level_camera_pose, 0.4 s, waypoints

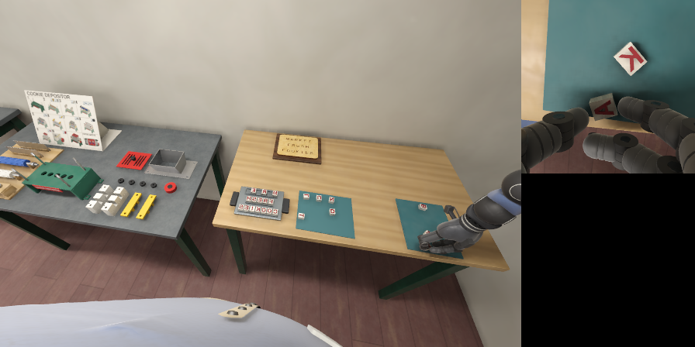R 620 760 284, 0 100 -1, 99 -1 -11, 12, tips 0 -30 177, 15 19 178, -15 -11 160. Base. Camera 795, -1 77 64, 100 1 0
R655690321500600499599499489012t500500500i500500500m500500500 B500500500

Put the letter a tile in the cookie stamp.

R655692321501600499599499489012
